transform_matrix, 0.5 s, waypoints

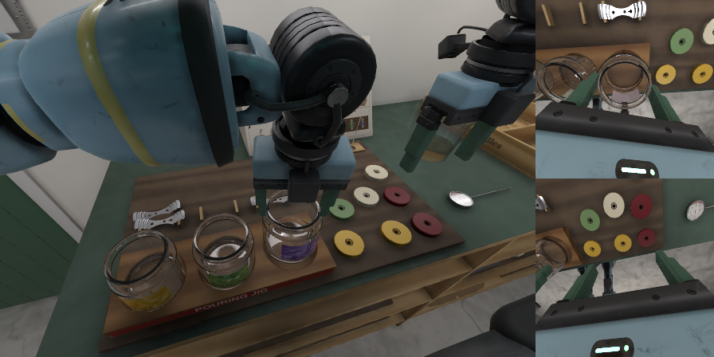R 406 -353 195, 1 1 -100, 0 -100 -1, 98. L 415 -122 141, 13 -3 -99, -28 -96 0, 82. Base. Head -16 42. Camera 211 -23 404, 71 -20 -68, -28 -96 0
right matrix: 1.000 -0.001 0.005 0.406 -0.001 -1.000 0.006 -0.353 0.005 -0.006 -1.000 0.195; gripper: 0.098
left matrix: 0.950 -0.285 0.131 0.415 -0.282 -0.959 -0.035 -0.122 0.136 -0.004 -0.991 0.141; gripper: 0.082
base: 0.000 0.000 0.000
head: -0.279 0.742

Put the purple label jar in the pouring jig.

right matrix: 1.000 -0.001 0.005 0.406 -0.001 -1.000 0.006 -0.352 0.005 -0.006 -1.000 0.195
left matrix: 0.950 -0.285 0.131 0.414 -0.283 -0.959 -0.035 -0.123 0.135 -0.004 -0.991 0.117; gripper: 0.068
head: -0.276 0.740
